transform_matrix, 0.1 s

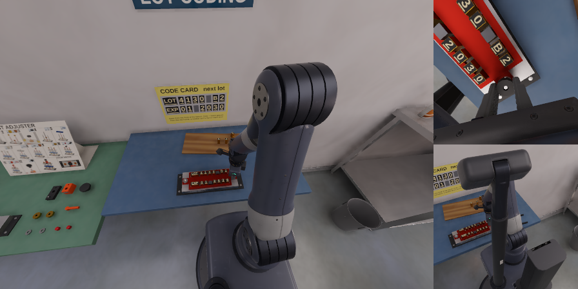R 354 22 57, 0 0 -100, 95 -32 0, 27. Base. Head -6 50. Camera 17 146 713, 63 -7 -77, -11 -99 0
matrix: 0.318 0.948 0.004 0.354 0.948 -0.318 0.001 0.022 0.003 0.003 -1.000 0.057; gripper: 0.027
base: 0.000 0.000 0.000
head: -0.109 0.879

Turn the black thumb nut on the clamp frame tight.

matrix: 0.726 0.688 0.004 0.354 0.688 -0.726 -0.001 0.023 0.002 0.003 -1.000 0.056; gripper: 0.000
